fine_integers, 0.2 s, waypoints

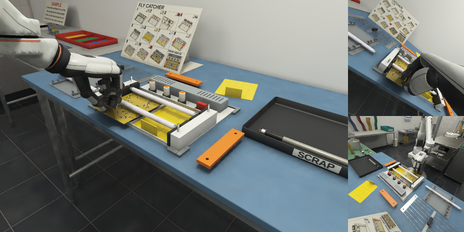R 527 306 58, 21 -1 -98, 98 0 21, 0, tips 21 58 176, 33 77 178, 8 77 177, -14 60 80, -31 60 72. Base. Camera 182 -231 380, 67 55 -50, 64 -77 1
52680,30570,5826,21032,21028,2139,0,2116,5794,17573,3277,7670,17772,846,7668,17707,-1430,5993,7997,-3116,5967,7247,0,0,0

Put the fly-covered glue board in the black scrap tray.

49387,30528,5837,21039,21038,2073,30,2358,8031,16701,3049,6518,17319,782,6631,17209,-1421,6174,7901,-3064,5964,7230,3,5,0
